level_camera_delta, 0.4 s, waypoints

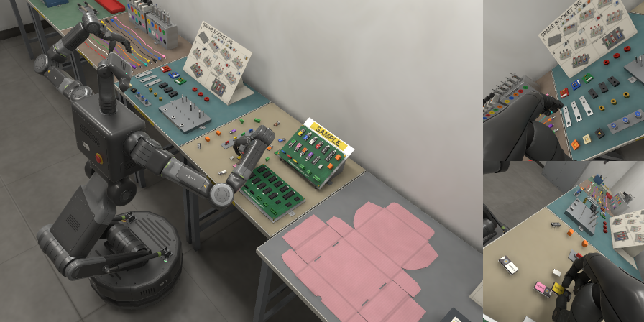R 64 1301 1333, -1 100 1, -65 -1 76, 5, tips 18 32 107, 19 59 108, 6 45 62, -10 43 56, -22 42 51. L -551 1109 1836, 0 100 0, -70 0 -71, 96, tips 15 12 123, 21 -106 124, 4 -106 125, -13 -107 122, -28 -104 102. Base. Camera 1346, 3 70 71, 100 -5 0

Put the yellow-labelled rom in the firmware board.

R585507459499502500495t501508496i501491495m500499501r500499500l501500500 L500500500500500500500 B500500500
